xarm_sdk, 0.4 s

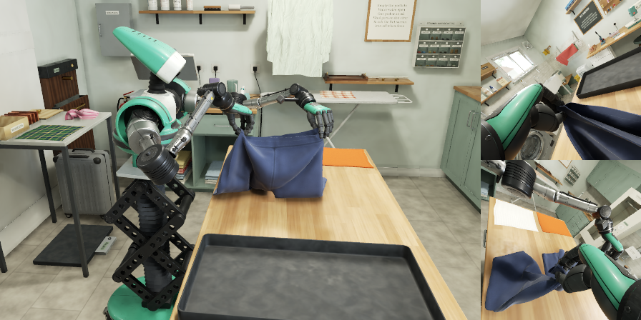R 373 -130 431, 10 10 -99, 67 73 14, 1, tips 16 45 121, 22 61 125, 4 60 126, -12 54 122, -27 56 109. L 671 -133 428, 23 -40 -88, -43 77 -47, 0, tips 17 -45 122, 22 -57 127, 4 -53 126, -13 -47 122, -28 -49 109. Base. Camera 491 -1552 879, -8 93 -37, 100 8 0
right.set_servo_cartesian([373.1, -130.2, 430.5, 171.9, 0.0, 137.6])
right.set_gripper_position(6)
right.move_thumb(16.1, 44.7, 121.5)
right.move_index(21.6, 61.1, 125.3)
right.move_middle(3.7, 59.7, 125.7)
right.move_ring(-12.3, 54.3, 121.8)
right.move_little(-27.5, 55.8, 109.0)
left.set_servo_cartesian([671.4, -133.4, 427.9, -152.2, 0.3, -150.9])
left.set_gripper_position(0)
left.move_thumb(16.8, -45.2, 122.0)
left.move_index(22.0, -57.3, 127.2)
left.move_middle(4.0, -52.9, 125.8)
left.move_ring(-12.7, -47.3, 121.7)
left.move_little(-28.0, -49.3, 109.5)
base.move(0.0, 0.0, 0.0)

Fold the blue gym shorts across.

right.set_servo_cartesian([374.2, -109.4, 430.9, 171.8, 0.1, 137.6])
right.set_gripper_position(0)
right.move_thumb(19.1, 67.7, 109.4)
right.move_index(20.3, 43.3, 118.2)
right.move_middle(4.3, 49.7, 121.2)
right.move_ring(-12.2, 54.1, 121.7)
right.move_little(-27.4, 55.8, 109.0)
left.set_servo_cartesian([673.3, -112.3, 428.6, -152.2, 0.3, -150.8])
left.move_thumb(18.6, -69.1, 109.6)
left.move_index(19.4, -33.8, 116.9)
left.move_middle(4.7, -44.0, 121.2)
left.move_little(-27.9, -49.3, 109.5)
base.move(-0.1, -16.3, -0.1)
